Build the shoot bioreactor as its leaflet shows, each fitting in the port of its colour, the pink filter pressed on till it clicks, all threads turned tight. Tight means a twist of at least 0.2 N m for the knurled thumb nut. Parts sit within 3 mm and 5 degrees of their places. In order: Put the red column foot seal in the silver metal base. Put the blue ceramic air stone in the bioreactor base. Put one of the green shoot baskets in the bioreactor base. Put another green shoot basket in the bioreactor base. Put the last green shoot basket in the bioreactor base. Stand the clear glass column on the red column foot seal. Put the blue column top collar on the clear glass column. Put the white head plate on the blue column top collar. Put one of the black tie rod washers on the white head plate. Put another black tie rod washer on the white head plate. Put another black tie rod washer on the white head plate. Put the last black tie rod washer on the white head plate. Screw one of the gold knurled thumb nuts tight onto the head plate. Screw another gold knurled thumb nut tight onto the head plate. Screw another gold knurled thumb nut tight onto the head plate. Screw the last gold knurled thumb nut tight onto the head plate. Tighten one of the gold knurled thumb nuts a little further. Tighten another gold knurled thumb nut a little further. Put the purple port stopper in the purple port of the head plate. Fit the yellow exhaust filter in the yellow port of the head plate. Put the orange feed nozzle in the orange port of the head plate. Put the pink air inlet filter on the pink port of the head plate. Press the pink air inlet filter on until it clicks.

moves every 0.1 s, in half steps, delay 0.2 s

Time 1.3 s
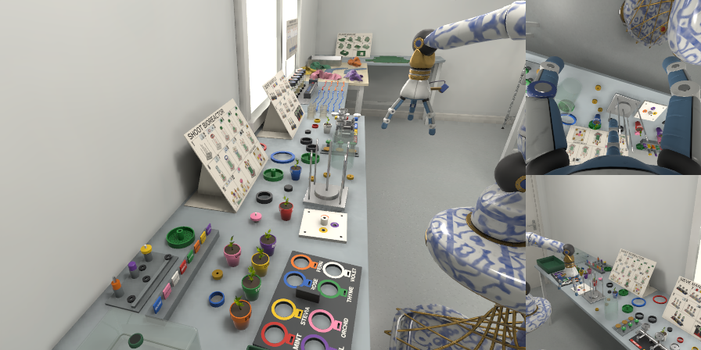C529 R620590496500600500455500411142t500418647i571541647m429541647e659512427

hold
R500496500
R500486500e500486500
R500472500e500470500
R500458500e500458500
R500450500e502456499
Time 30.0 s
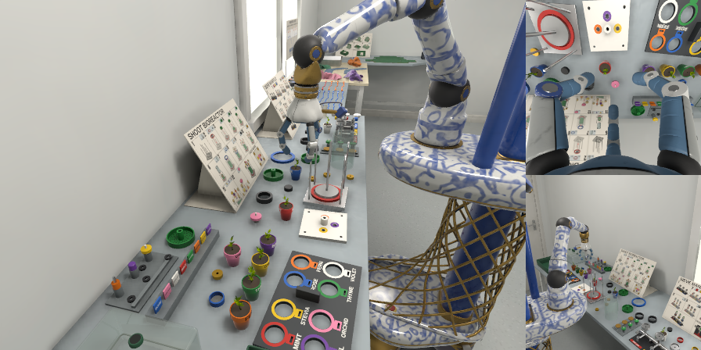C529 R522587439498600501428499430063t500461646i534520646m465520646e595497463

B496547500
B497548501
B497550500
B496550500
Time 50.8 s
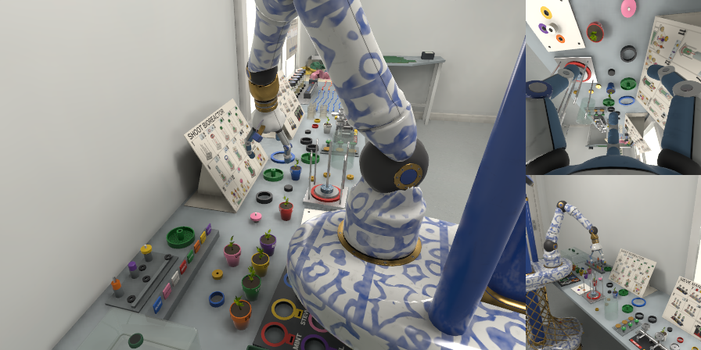C529 R500595457510596525426490566106t500439647i553531647m447531647e512488378

R392540456480428493500
R393540458482426496500
R390540457483426498500
R392542456483428498500
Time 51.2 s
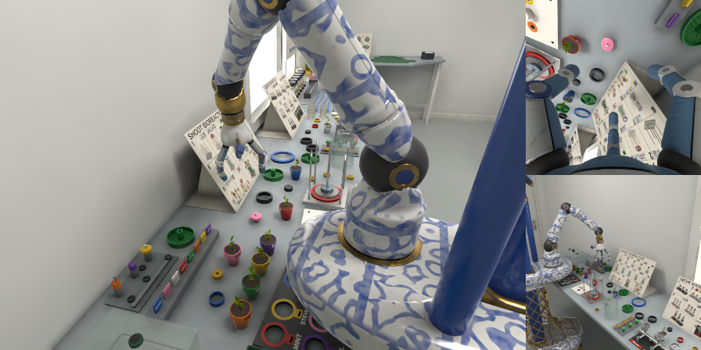C529 R480602449507598516404502528106t500439647i553531647m447531647e507492381

R394550460484430500500
R400560463485434501500
R414572467487442505500e453558530
R427578471489452506500
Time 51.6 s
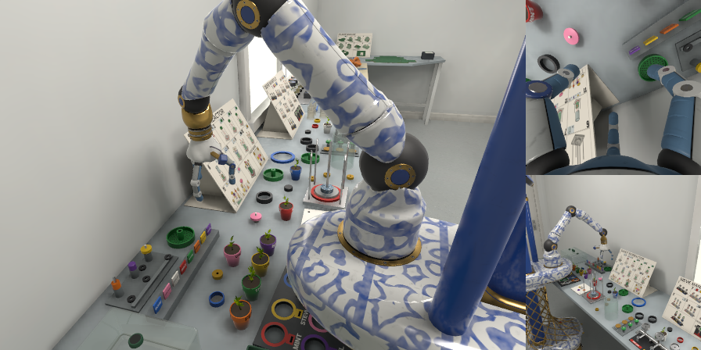C529 R458611440504600507403506477106t500439647i553531647m447531647e498500386

R451570481493466504500
R469552489496480505500
R486528496
R496510497499498503500
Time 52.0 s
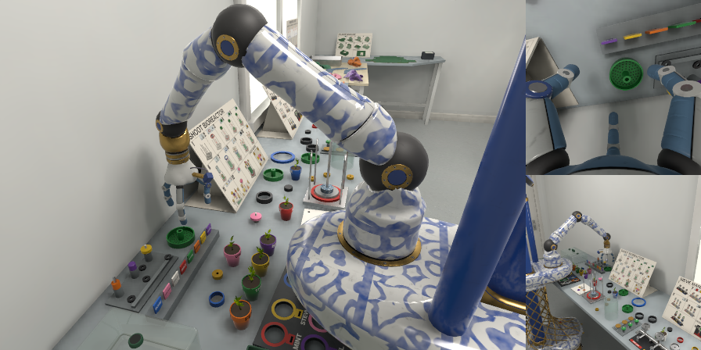C529 R443625434502600501417502444106t500439647i553531647m447531647e489512391

hold
R501500502
hold
hold
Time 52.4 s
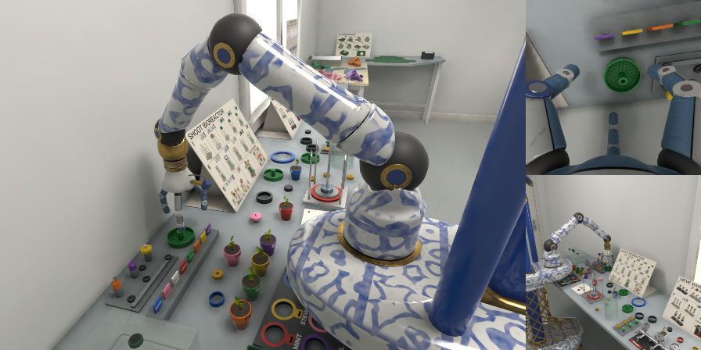C529 R441629433500600500419500441106t500439647i553531647m447531647e488514393

hold
R501500502
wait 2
R500502500
R501526497500508500500
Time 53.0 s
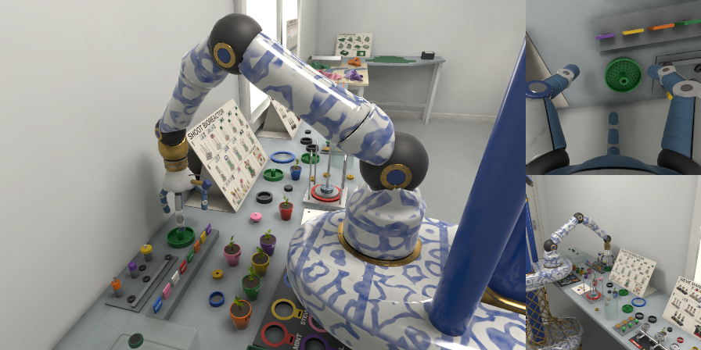C529 R441629433500600500419500441106t500439647i553531647m447531647e488514393

R504550495502514499500
R503564496502512499500
R501562497500506500500
R502550499
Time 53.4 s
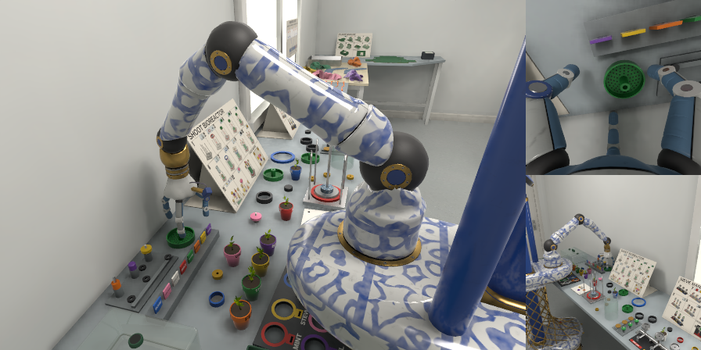C529 R442638433501600500415501447106t500439647i553531647m447531647e485519394

R502534499
R500516500
R500506500
hold
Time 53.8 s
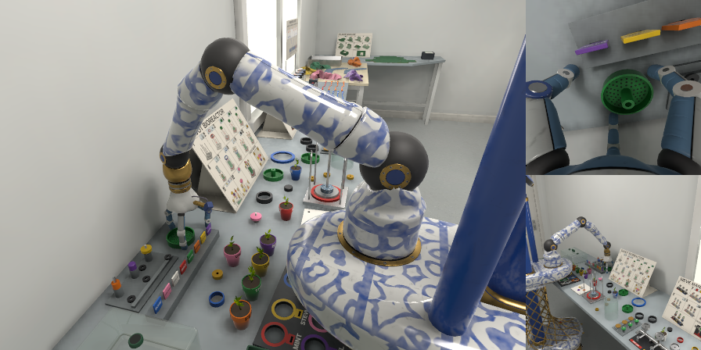C529 R442646433501600500415500448106t500439647i553531647m447531647e483524396

Rt500505500i498498500m502499500
Rt500510500i493496500m506496500
Rt500513500i490494500m510494500
Rt500509500i490494500m510494500
Ri491495500m505497500
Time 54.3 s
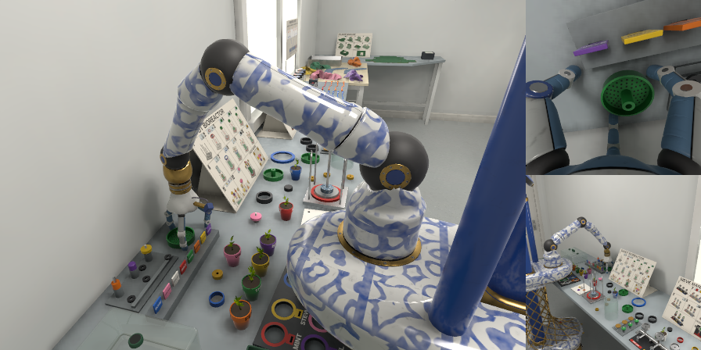C529 R442646433500600500415500448100t500443647i551529647m449530647e483524396

Rt500502500i500501500m499502500
Rt500503500
Rt500500499i497500500m503500500
Rt500503499i492496499m508496499
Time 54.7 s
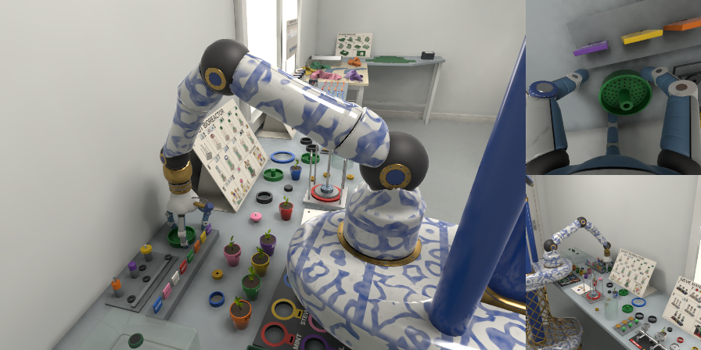C529 R442646433500600500415500448087t500452647i546525647m452526647e483524396

Rt500506499i487493499m513493499
Rt500508499i486493499m514493499
Ri487495499
Rm513496499
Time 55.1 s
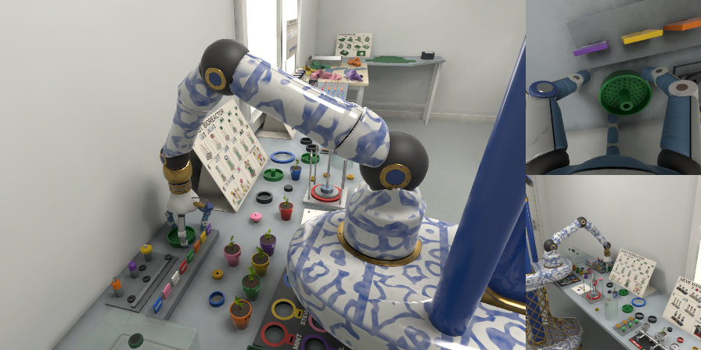C529 R442646433500600500415500448081t500457646i545523646m454524647e483524396

hold
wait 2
R500472500
R500440500
R506410503500502500500e528442476
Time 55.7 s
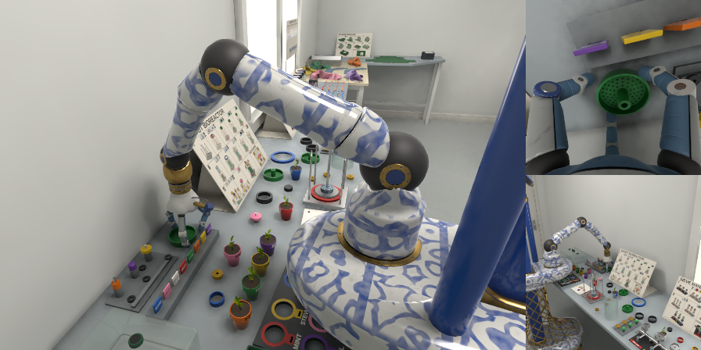C529 R442645433500600500415500448077t500461645i545521646m454522647e483522395

R517394507500504500500
R537390514500508500500
R558398523499512498500
R580416534499518498500
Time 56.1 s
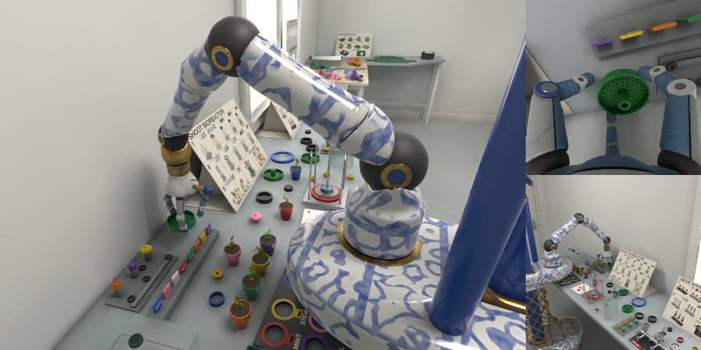C529 R444626433500600500414500449077t500461645i545521646m454522647e491509391

R593432538499520498500
R603444542500522500500
R606452545501524497500
R610458547501526497500e553464501
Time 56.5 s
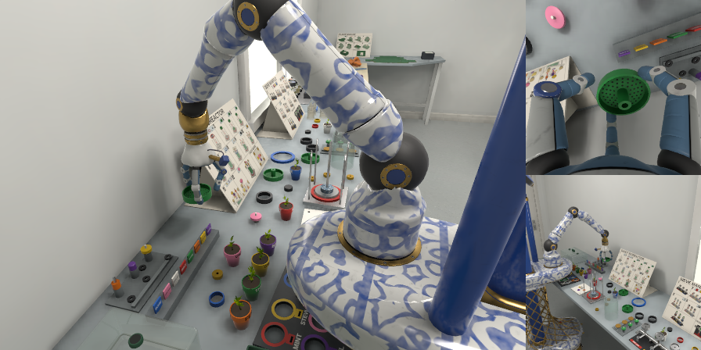C529 R461610440499600500408499460077t500461645i545521646m454522647e505496392

R611460545499524498500e551468502
R611460545499524498500
R612462546499524498500
R610462547501526497500
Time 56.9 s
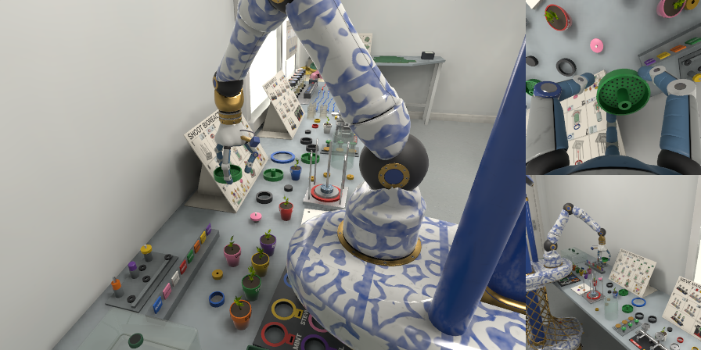C529 R483601449499600500403499477077t500461645i545521646m454522647e516489392

R611462545501524497500
R611462545499524498500
R611464545499524498500
R611468545501524497500
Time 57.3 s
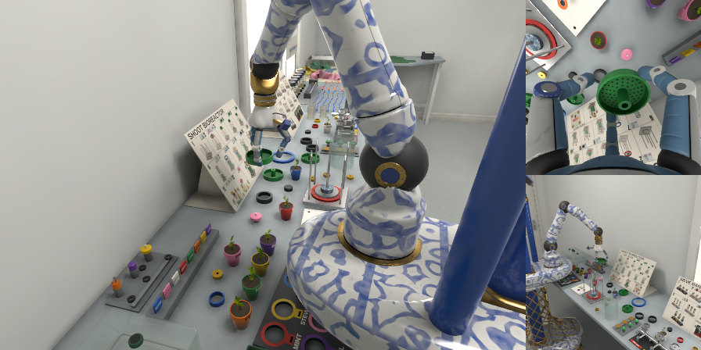C529 R506593458499600500400499494077t500461645i545521646m454522647e527484394

R612476544502526499500
R613484545500526500500
R614492547500526500500
R611498545499524498500e502516542
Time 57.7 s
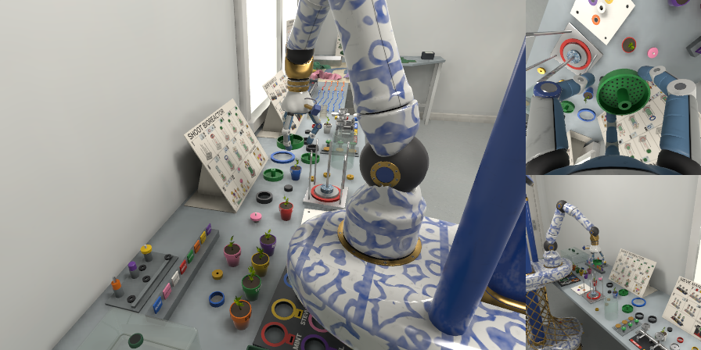C529 R529587467499600500401499512077t500461645i545521646m454522647e533484398

R604500541501522497500
R583500535501518497500
R561500524502514499500
R532500512
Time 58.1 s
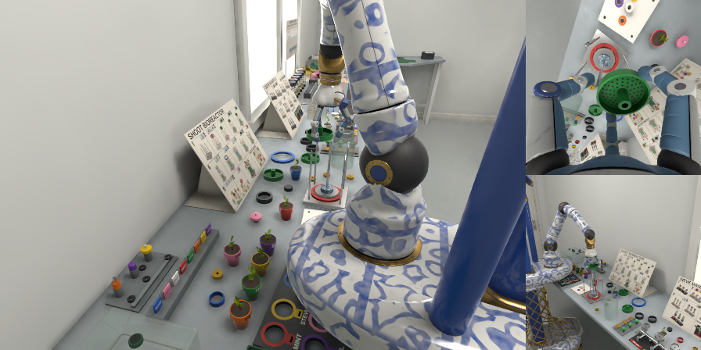C529 R551587476499600500404500529077t500461645i545521646m454522647e534487407

hold
hold
hold
hold
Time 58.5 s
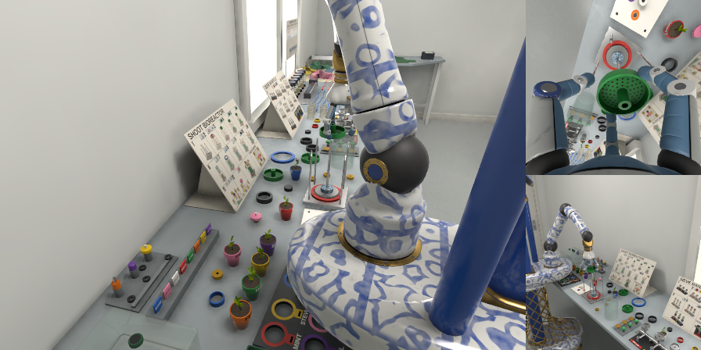C529 R557587478500600500406499533077t500461645i545521646m454522647e535488409

hold
R498518501
R498534501499502498500
R498528501
hold
